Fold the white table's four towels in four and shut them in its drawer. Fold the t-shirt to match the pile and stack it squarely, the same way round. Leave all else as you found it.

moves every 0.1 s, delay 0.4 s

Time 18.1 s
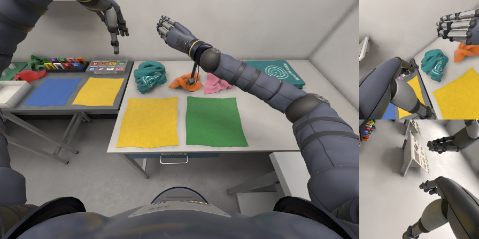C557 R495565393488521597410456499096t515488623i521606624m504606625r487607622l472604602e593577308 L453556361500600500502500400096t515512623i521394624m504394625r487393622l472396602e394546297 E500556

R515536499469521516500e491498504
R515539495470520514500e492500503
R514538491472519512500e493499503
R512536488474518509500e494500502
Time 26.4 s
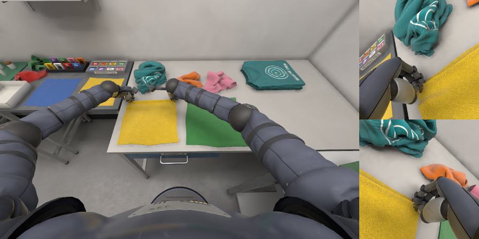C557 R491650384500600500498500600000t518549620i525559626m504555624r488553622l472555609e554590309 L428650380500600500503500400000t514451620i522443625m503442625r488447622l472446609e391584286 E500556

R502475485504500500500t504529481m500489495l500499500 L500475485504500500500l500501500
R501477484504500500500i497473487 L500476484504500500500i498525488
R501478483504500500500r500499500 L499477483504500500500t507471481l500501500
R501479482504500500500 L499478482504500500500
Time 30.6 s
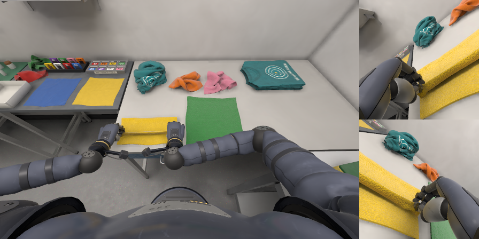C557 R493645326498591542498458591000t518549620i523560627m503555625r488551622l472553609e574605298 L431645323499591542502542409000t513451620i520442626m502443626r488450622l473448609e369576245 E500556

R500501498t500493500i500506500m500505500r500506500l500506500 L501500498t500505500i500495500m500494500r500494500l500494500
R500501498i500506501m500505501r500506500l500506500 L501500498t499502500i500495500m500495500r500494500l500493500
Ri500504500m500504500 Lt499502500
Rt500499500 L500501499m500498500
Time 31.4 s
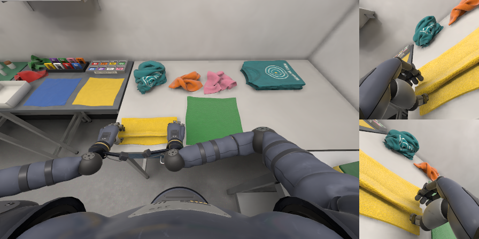C557 R493646325499591542498458591031t515524624i521569626m504569626r488569622l472571609e574606297 L431646322499591542502542409030t515476625i521431625m504431625r488430622l472428609e369576244 E500556

R499499501493500500500t500497500i500504500m500503500r500504500l501504500 L501499503493500500500t500503500i500497500m500497500r500497500l500497500
R499499503490500500500m500503500 L501499504490500501500i500497500m500497500r500497500
R499500504488500500500t501497500i500504500m500504500r500503500l500503500 L501499505488500500500t500503500i500497500m500497500r500497500l500497500
R499500504486500500500t501497500i500503500m500503500r500503500l500503500 L501499505487500500500t500504500i500497500m500497500r500497500l500497500
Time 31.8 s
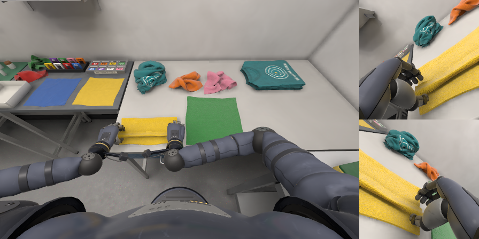C557 R493646325499592540498460592032t515523624i521570625m504570625r488570622l472572609e574606297 L431646322499591540502540409031t515476625i521430625m504430625r488429622l472427609e369576244 E500556

R499499504486500499500t500497500m500503500e500493506 L500500505486500500500i500497500m500497500r500497500
R499499504487500500500l500502500 L500501504486500500500l500498500
R499500503487500500500 L501501504486500500500
R501502503486500500500 L501502503486500500500
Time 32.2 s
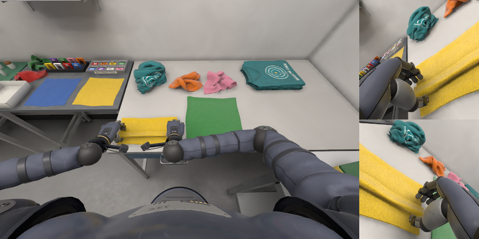C557 R493646326499597526498474597039t515520624i521574625m504574625r488574622l473576609e574605298 L431646323499596527503527404037t515479625i521427625m504427625r488426622l472424609e369575246 E500556

R500503503487500500500 L500502503487500500500e503498514
R500503503490500500500 L500502502490500500500
R500502502493500500500 L500502501493500500500
R500500500496500500500 L500501500496500500500
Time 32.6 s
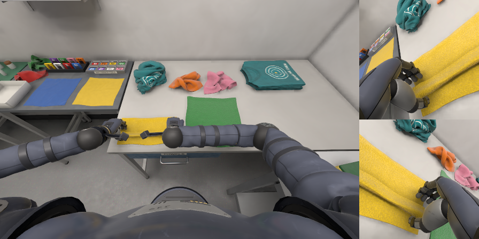C557 R492647326500600505498495600043t515518624i521576625m504576625r488576622l473578609e574603299 L432647324500600506503506400042t515482625i521424625m504424625r488424622l472422609e369575251 E500556

hold
hold
L500500500
hold
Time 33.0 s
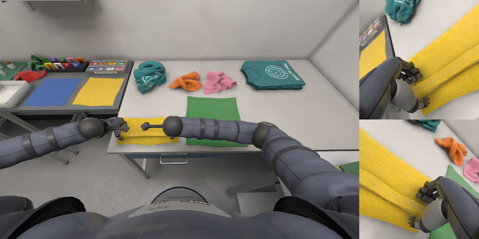C557 R492648327500600491498509600043t515518624i521576625m504576625r488576622l473579609e574603300 L432648324500600492503492400043t515482625i521424625m504424625r488424622l472422609e370574255 E500556

R500501497 L500500497
R501501493 L500500492
R501500488 L500500488
R501500486 L500500486
R500500485e500501499 L500500485
R500500485 L500500485
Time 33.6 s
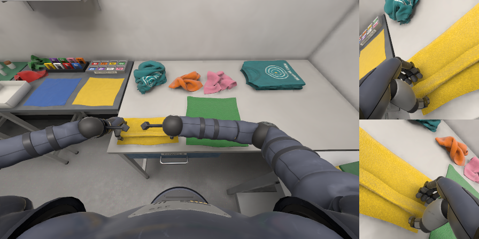C557 R492648326500600491498509600043t515518624i521576625m504576625r488576622l473579609e574603300 L432648324500600491502491400043t515482625i521424625m504424625r488424622l472422609e370574255 E500556

R500499485 L500500485
R500500485 L500499485
R500500485 L500499485
R500499485 L500500485
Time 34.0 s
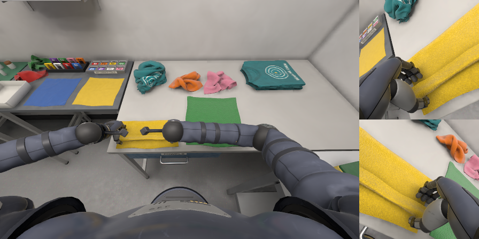C557 R493648321500600491498509600043t515518624i521576625m504576625r488576622l473579609e574604299 L432648318500600492502492400043t515482625i521424625m504424625r488424622l472422609e369573253 E500556

R500499485 L501500486
R500500486 L501499486
R500500489 L500499489
R500499493 L500499492
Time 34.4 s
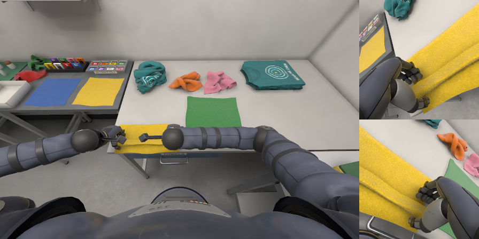C557 R493648314500600491498509600043t515518624i521576625m504576625r488576622l473579609e574606298 L432648311500600492502492400043t515482625i521424625m504424625r488424622l472422609e368571249 E500556

R500499496 L500500496
hold
hold
hold
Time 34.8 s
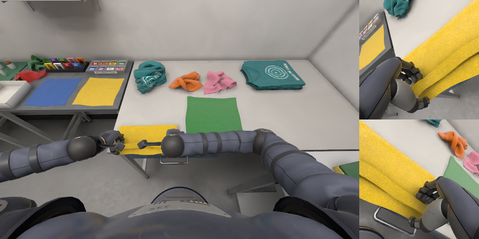C557 R493647309500600491498509600043t515518624i521576625m504576625r488576622l473579609e574607296 L432647306500600492502492400043t515482625i521424625m504424625r488424622l472422609e367569246 E500556

hold
hold
hold
hold
